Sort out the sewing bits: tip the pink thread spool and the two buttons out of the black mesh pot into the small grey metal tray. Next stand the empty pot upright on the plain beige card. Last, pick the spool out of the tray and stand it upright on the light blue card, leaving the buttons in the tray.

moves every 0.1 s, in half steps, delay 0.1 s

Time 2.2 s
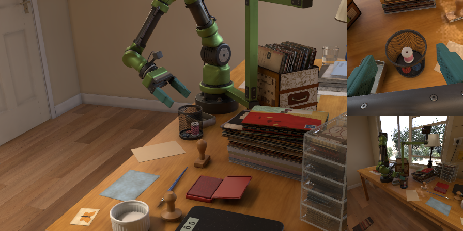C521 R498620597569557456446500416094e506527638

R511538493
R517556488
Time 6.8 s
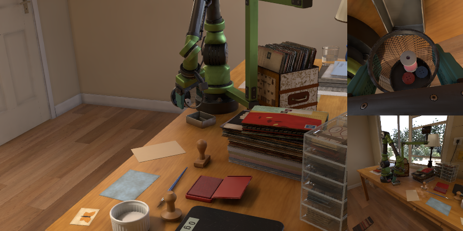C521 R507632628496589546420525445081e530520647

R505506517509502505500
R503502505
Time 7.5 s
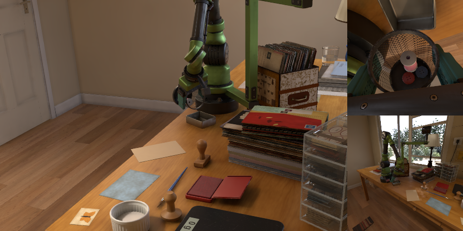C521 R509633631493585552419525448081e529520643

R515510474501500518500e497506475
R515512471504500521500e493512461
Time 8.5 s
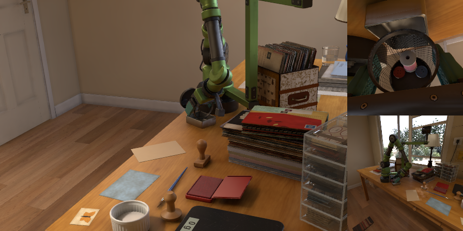C521 R514637623469568566414510450081e524530621

R502494497515500510500e495522468
R504494495514500508500e489522471
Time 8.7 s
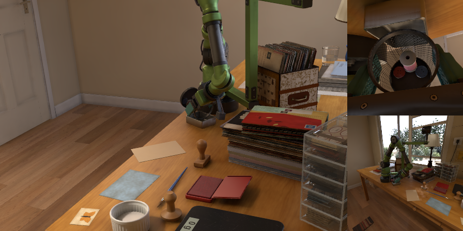C521 R514637622467563570414510450081e524532617

R502496497512500507500e491520475
R500496500512500507500
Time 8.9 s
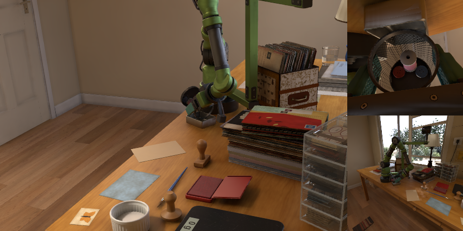C521 R514636622465558574413510451081e523534614

R498496503512500507500
R494496508512500507500
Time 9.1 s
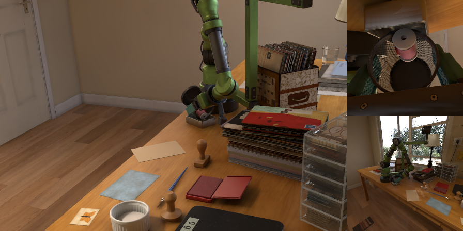C521 R514636622464553576413510451081e522536611

R490498515514500508500e489518481
R488496519514500508500e483516486
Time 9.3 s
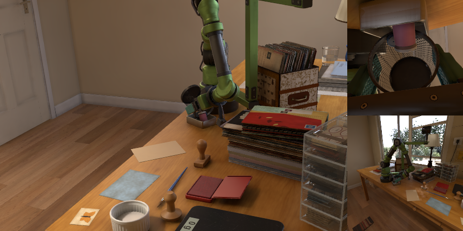C521 R514636622462549579413510452081e522538609

R488496521511500506500e485512490
R491498518506500505500
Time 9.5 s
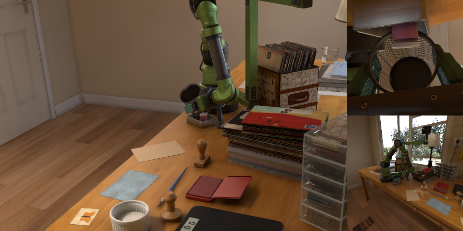C521 R512635624461543581413510452081e521540608

R494498511503500502500
R496498505
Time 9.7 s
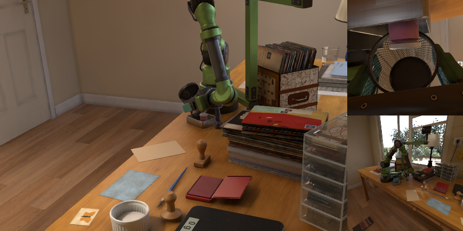C521 R511635627460541582412509453081e519541607

hold
R500500500
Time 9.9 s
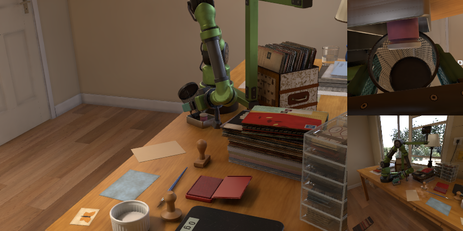C521 R511635627460540582412509453081e519540607

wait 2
R500494500498500499500
R499486502495500496500
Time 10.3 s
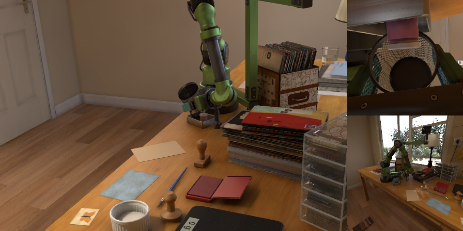C521 R511635627460540582412509453081e519540607

R499476502486500492500
R500472500476500486500
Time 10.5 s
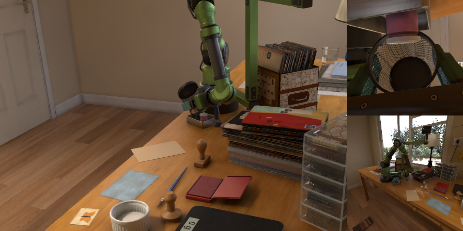C521 R511634627460542582412510453081e520538609

R502476497466500478500
R503482492457500474500
